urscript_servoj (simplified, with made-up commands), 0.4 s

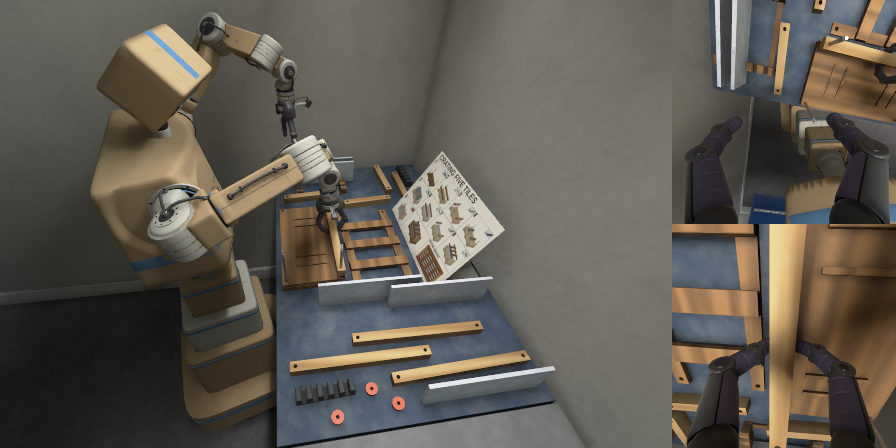R joints 108 -7 -126 76 -57 20 9, 441 -68 71, 7 -2 -100, -97 24 -8, 22, tips 0 -20 147, 0 19 146. L joints 142 19 -121 98 -72 45 -107, 385 204 291, 0 0 -100, 0 -100 0, 100, tips 0 59 146, 0 -58 147. Torso joints 479. Base. Camera 131 -798 821, 30 67 -68, 92 -39 2
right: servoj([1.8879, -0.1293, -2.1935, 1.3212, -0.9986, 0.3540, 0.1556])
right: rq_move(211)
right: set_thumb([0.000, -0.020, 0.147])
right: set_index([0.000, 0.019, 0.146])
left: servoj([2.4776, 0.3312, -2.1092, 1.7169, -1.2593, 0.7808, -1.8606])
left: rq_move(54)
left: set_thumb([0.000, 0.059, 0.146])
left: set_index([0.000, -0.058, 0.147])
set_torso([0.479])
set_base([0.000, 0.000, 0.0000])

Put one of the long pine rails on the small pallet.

right: servoj([1.8843, -0.1311, -2.1948, 1.3133, -0.9980, 0.3558, 0.1501])
right: rq_move(241)
right: set_thumb([0.000, -0.012, 0.144])
right: set_index([0.000, 0.011, 0.144])
left: servoj([2.4766, 0.3301, -2.1106, 1.7141, -1.2592, 0.7812, -1.8625])
left: rq_move(53)
set_base([0.000, 0.000, 0.0001])
